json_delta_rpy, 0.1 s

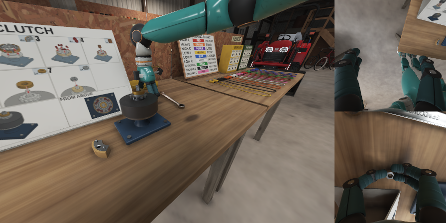R 540 -326 6, -1 -1 -100, -100 3 1, 8, tips 0 -15 130, 12 9 130, -12 13 131. L 445 356 426, 0 0 -100, 0 -100 0, 126, tips 0 75 145, 12 -74 147, -12 -74 147. Base. Head -46 30. Camera 171 -65 210, 60 -62 -50, -72 -70 0

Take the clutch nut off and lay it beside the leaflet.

{"right": {"position": {"x": -0.2, "y": -0.1, "z": -0.7}, "grip": 0.00}}
